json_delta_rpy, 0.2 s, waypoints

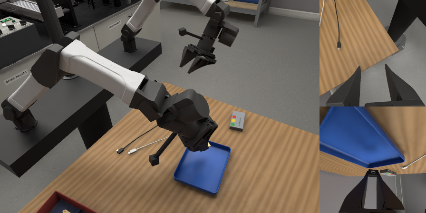R 625 -105 864, 45 57 -69, -79 62 1, 19. L 416 208 899, -24 -45 -86, -88 47 1, 54. Camera 778 -531 1413, -42 62 -66, 85 52 -6

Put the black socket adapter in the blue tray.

{"right": {"position": {"x": 8.8, "y": -18.4, "z": -11.4}, "rotation": {"roll": 0.1, "pitch": 0.2, "yaw": -1.0}, "grip": 0.12}, "left": {"position": {"x": 0.1, "y": 0.0, "z": 0.0}}}
